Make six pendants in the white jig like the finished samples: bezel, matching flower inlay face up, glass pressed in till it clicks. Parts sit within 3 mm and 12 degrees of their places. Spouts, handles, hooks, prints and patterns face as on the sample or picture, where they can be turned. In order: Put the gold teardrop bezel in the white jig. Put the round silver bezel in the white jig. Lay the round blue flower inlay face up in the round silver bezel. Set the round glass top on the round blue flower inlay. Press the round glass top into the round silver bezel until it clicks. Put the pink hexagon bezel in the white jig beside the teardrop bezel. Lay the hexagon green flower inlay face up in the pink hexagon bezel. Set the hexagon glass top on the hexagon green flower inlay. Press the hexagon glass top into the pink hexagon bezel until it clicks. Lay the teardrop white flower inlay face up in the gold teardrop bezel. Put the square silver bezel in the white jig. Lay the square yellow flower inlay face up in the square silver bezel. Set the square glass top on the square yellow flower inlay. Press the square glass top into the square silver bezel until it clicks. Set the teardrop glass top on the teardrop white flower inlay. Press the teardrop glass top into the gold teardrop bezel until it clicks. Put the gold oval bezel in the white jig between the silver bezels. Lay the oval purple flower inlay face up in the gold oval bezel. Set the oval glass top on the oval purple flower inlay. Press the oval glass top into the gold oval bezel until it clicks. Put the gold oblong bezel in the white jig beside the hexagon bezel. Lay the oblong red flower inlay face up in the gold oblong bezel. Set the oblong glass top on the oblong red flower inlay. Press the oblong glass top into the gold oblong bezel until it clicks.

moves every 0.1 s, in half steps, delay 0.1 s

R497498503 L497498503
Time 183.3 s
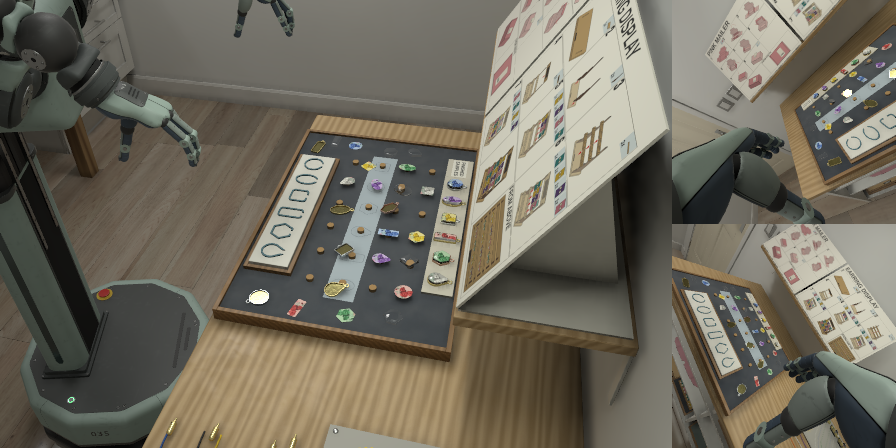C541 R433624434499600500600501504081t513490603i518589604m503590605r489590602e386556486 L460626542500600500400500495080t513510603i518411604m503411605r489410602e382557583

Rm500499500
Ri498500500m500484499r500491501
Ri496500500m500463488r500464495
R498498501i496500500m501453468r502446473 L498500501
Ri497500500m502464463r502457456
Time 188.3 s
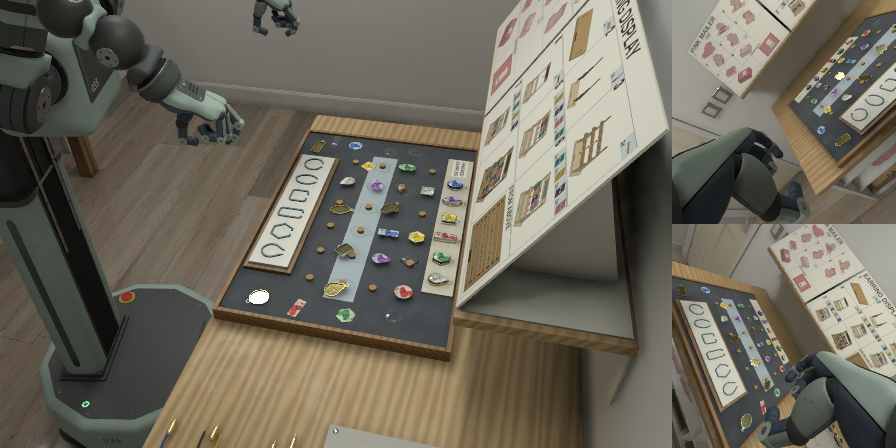C541 R452632445500600500600500502023t513515591i513564591m505537563r491534556e394556491 L471639559500600499402500519023t513485590i513436591m505463563r492466556e405563611

B554478455
B553478456
B550480459
B543483465
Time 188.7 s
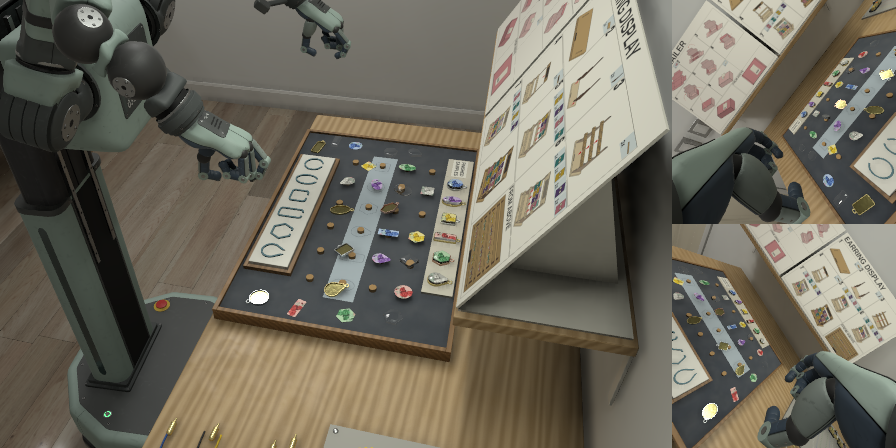C541 R462632422499600500599501490023t513515591i513564591m505537563r491534556e410556476 L495639533500600500405500531023t513485590i513436591m505463563r492466556e436563593

B535486471
B526490479
B515495488
hold
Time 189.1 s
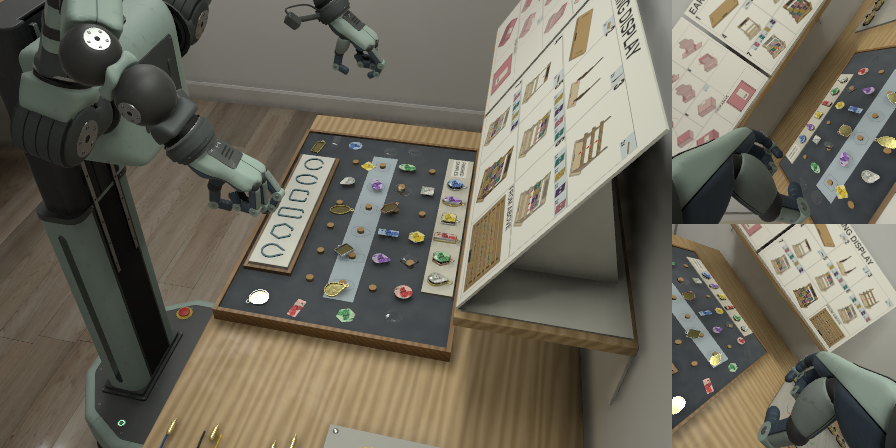C541 R466632410499600500599501483023t513515591i513564591m505537563r491534556e417556467 L507639517500600500407500537023t513485590i513436591m505463563r492466556e451562582

hold
hold
hold
hold
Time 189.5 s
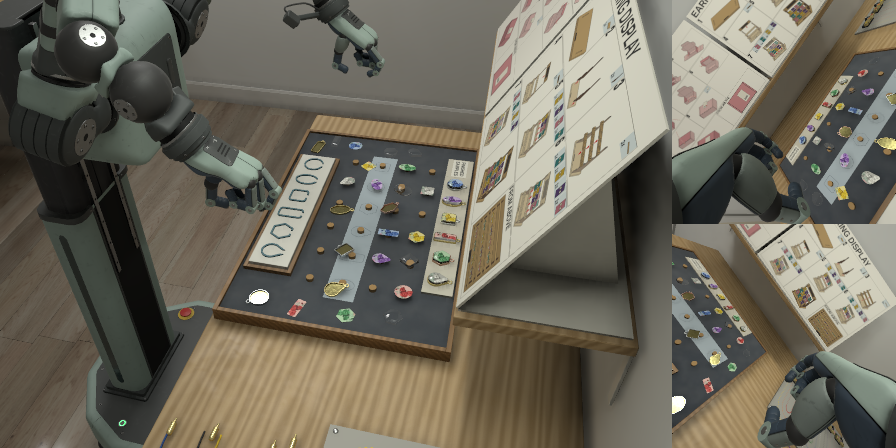C541 R465632411500600500599500483023t513515591i513564591m505537563r491534556e417556467 L505638519500600499407500537023t513485590i513436591m505463563r492466556e451563583

hold
hold
hold
hold
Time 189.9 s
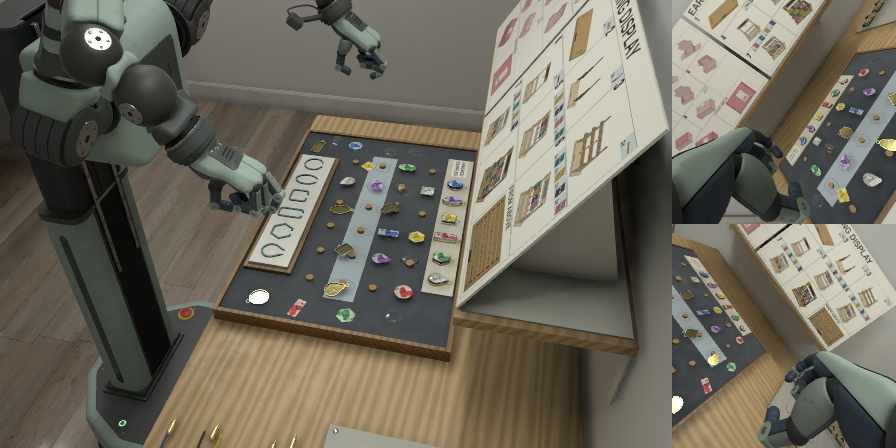C541 R466632410499600500599500483023t513515591i513564591m505537563r491534556e417556467 L506639518500600500407500537023t513485590i513436591m505463563r492466556e451563582

hold
hold
R499502498 L499502498
Re509490495 Le510490497
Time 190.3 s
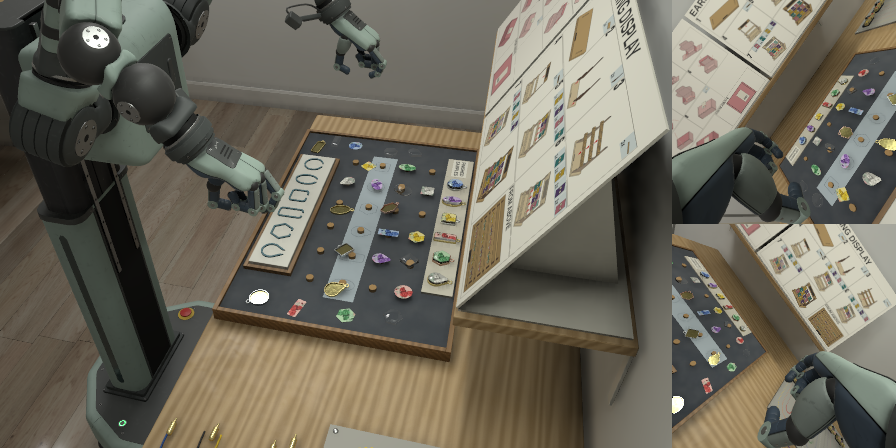C541 R466632411500600500599500483023t513515591i513564591m505537563r491534556e418556467 L506639518500600500407500537023t513485590i513436591m505463563r492466556e451563582

Re515478490 Le516480495
Re518472488 Le519474495
Re520472486 L498500501e521476494
R500500500e518474488 Le519478492
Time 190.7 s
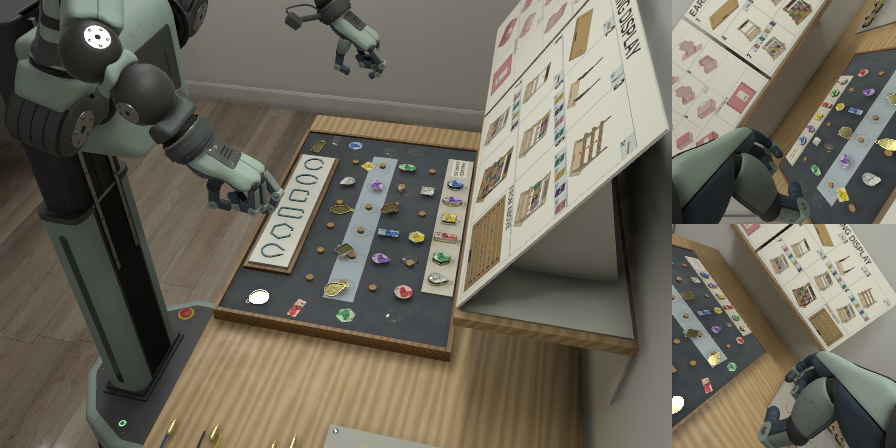C541 R466632411500600500599500483023t513515591i513564591m505537563r491534556e421551465 L506639518500600500407500537023t513485590i513436591m505463563r492466556e454558581

Re516478487 L497498500e516480495
R497498500 Le512486496
hold
hold
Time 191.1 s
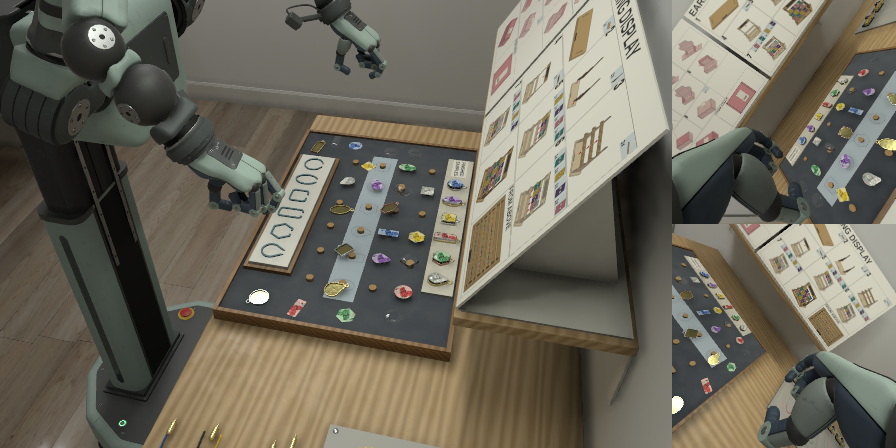C541 R466632410499600500599501483023t513515591i513564591m505537563r491534556e423547463 L506639518500600500407500537023t513485590i513436591m505463563r492466556e456555581

hold
hold
hold
R503500510 L499500511
R512504524500498500500e496498511 L499506527500502500500
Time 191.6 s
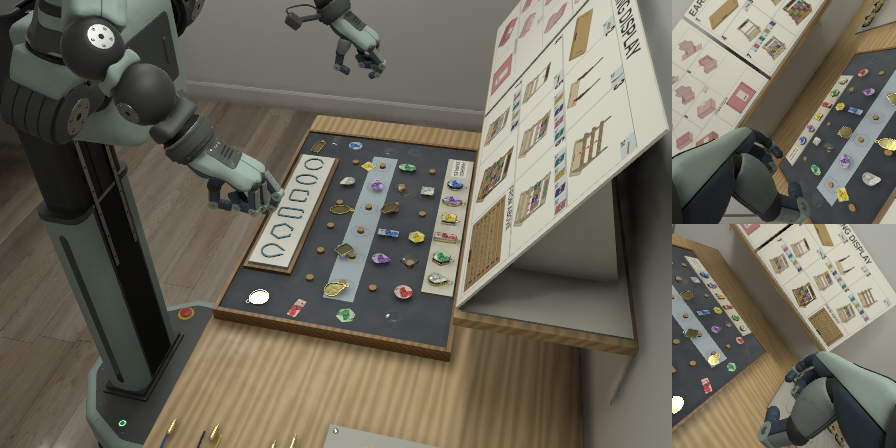C541 R466632411500600500599500483023t513515591i513564591m505537563r491534556e423547464 L506639518500600500407500537023t513485590i513436591m505463563r492466556e456555581

R528518547500494500500e490496510 L496530552500506500500
R539536564500492500500e489496506 L495550571500506500500
R546562576500492500500e502500493 L496556562500506500500
R545576572500492500500e515504475 L499544540
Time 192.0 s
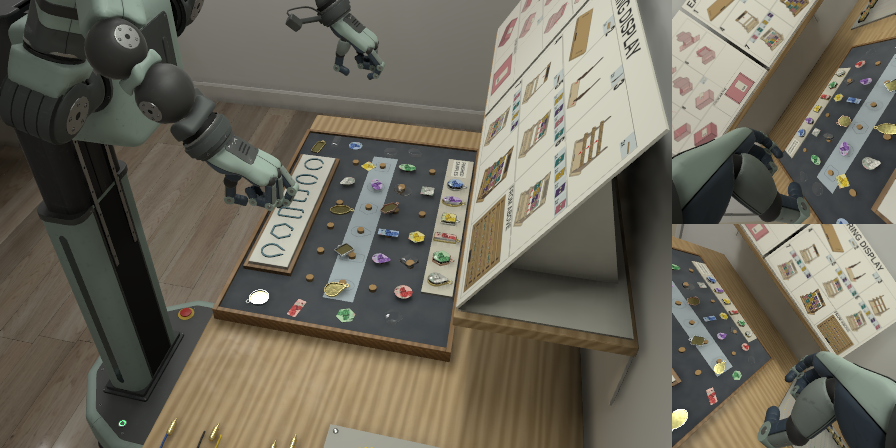C541 R472638421499600500599501487023t513515591i513564591m505537563r491534556e421547465 L506646529500600500408500540023t513485590i513436591m505463563r492466556e457562593

R533572553502494499500e525508467 L498526517
R520552531500496497500e521508472
R506526513
hold
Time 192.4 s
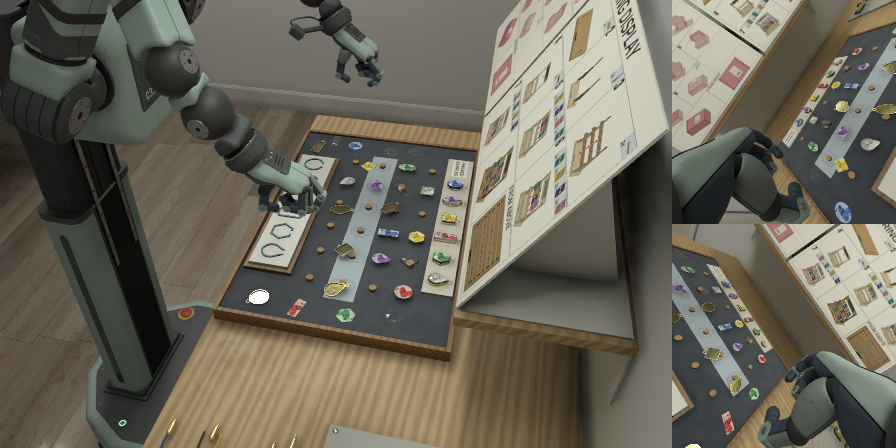C541 R480651431500600500600500491023t513515591i513564591m505537563r491534556e425548460 L506651533500600500409500541023t513485590i513436591m505463563r492466556e458565595

hold
hold
hold
hold
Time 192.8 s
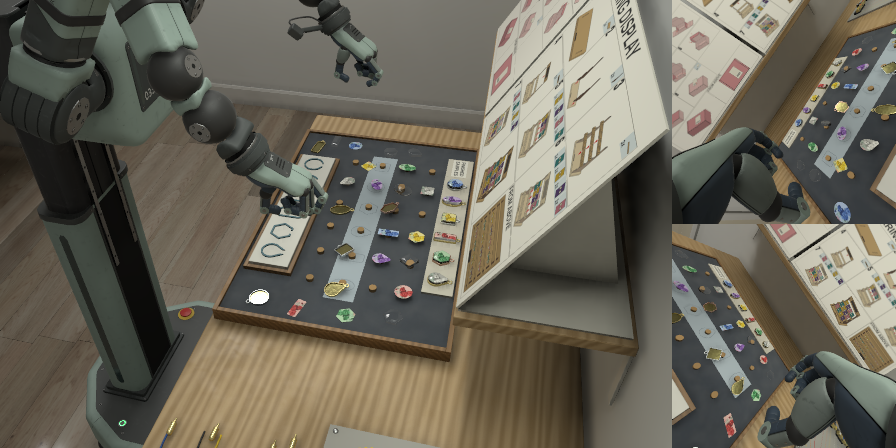C541 R479651431500600500600500491023t513515591i513564591m505537563r491534556e425548460 L506651533500600500409500541023t513485590i513436591m505463563r492466556e458565595

R499500496 L497498497
R498500494 L496498495
L496498495
hold
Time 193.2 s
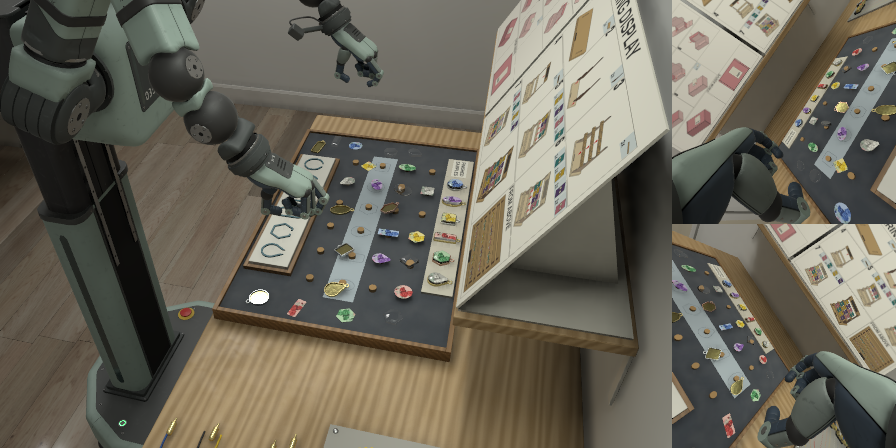C541 R479651431500600500600500491023t513515591i513564591m505537563r491534556e425548460 L506651532500600500409500541023t513485590i513436591m505463563r492466556e458564595

hold
hold
R500504500500490500500
R503512500500478500500t500501500i500499500
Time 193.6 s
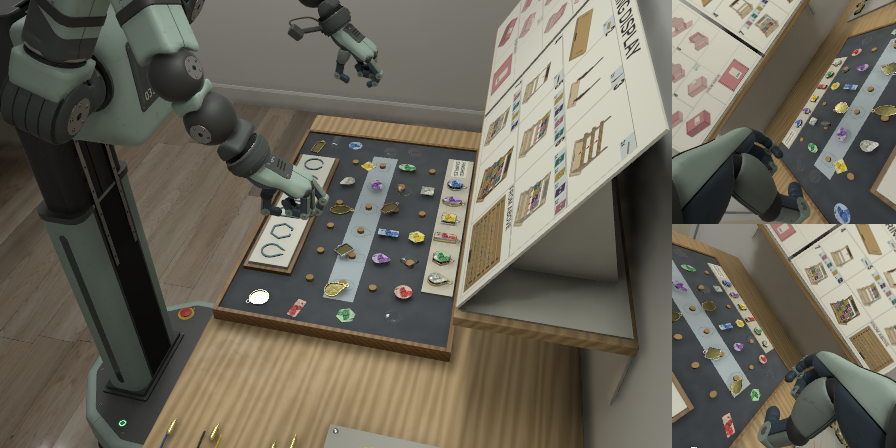C541 R480651431500600500600500494023t513515591i513564591m505537563r491534556e425548458 L506651532500600500409500541023t513485590i513436591m505463563r492466556e458564595

R508528501500458500500t500503499i500497499m500500499r500500499
R513540500500440500500t500501500i500499500m499500500
R517548499500428500500t500503500i500497500m500500499
R518548501502426499500t500500501i500501501m500500501
